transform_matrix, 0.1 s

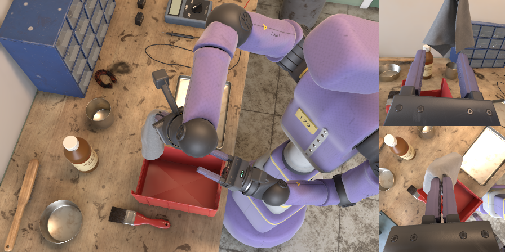R 379 -176 412, 2 -65 -76, -100 -2 -1, 3. L 333 -79 294, 55 -79 27, -82 -57 0, 40. Camera 501 114 1110, -21 -32 -92, -83 56 -1
right matrix: 0.009 -1.000 0.024 0.379 -0.757 -0.023 -0.653 -0.176 0.653 -0.012 -0.757 0.412; gripper: 0.003
left matrix: -0.155 -0.821 0.550 0.333 0.216 -0.571 -0.792 -0.079 0.964 -0.004 0.266 0.294; gripper: 0.040

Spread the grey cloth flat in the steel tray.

right matrix: 0.028 -0.998 0.054 0.377 -0.656 -0.060 -0.752 -0.174 0.754 -0.014 -0.656 0.427; gripper: 0.006
left matrix: -0.160 -0.821 0.548 0.333 0.230 -0.571 -0.788 -0.084 0.960 0.000 0.281 0.304
